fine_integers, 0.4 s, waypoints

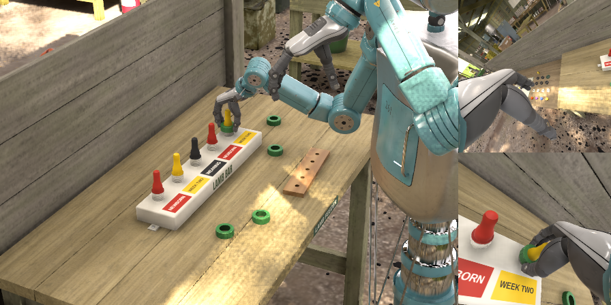R 425 -512 77, 1 1 -100, 53 -85 0, 40, tips 15 19 124, 24 74 126, 7 74 125. L 459 250 530, 0 0 -100, -100 0 0, 96, tips 15 12 123, 21 -106 124, 4 -106 125. Base. Camera 885 1429 1087, -20 -85 -48, -97 24 -2
42478,-51243,7700,-30148,-8721,-168,3996,1512,1901,12443,2372,7373,12559,667,7420,12528,45852,25045,52969,22213,-22199,42,9600,1519,1199,12309,2118,-10566,12424,410,-10620,12530,0,0,0

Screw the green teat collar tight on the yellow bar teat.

42489,-51251,7665,-30900,5427,-11,2551,1625,3336,12248,2266,6714,12454,634,6791,12415,45840,25039,52982,22209,-22199,53,9600,1519,1199,12309,2118,-10566,12424,410,-10620,12530,-1,1,-1
